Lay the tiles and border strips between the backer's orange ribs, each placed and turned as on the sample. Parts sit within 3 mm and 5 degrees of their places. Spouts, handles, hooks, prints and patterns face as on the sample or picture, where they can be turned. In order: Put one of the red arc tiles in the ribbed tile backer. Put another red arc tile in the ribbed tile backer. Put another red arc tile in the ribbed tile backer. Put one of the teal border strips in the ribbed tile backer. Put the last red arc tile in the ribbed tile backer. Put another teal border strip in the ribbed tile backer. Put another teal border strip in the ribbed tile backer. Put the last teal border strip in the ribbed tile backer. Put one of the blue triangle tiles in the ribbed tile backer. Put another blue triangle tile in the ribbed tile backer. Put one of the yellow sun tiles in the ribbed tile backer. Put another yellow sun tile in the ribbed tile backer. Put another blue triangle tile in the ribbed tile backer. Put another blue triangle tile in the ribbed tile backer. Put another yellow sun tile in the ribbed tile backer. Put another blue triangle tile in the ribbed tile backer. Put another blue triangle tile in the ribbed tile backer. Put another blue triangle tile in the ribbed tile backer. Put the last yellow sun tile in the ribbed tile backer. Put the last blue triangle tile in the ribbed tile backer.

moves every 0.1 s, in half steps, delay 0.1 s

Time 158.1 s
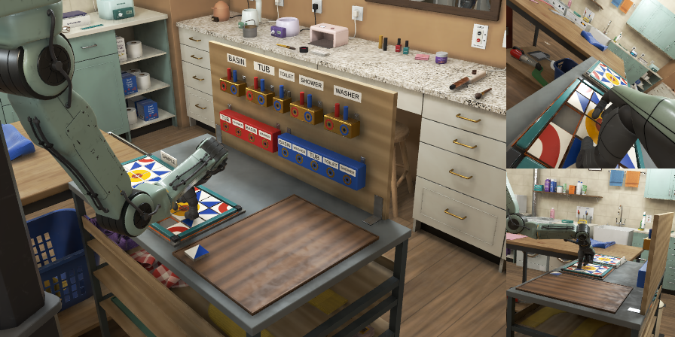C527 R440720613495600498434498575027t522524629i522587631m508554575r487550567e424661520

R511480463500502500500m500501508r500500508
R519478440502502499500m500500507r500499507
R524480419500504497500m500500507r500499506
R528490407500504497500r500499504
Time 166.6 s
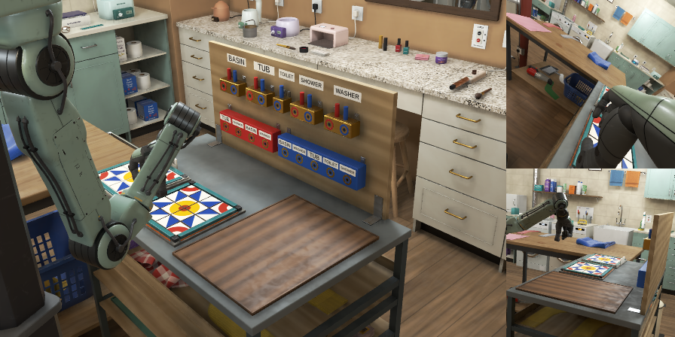C527 R424684583491600496432497573028t522523629i522589630m508553590r487548579e414668501

done
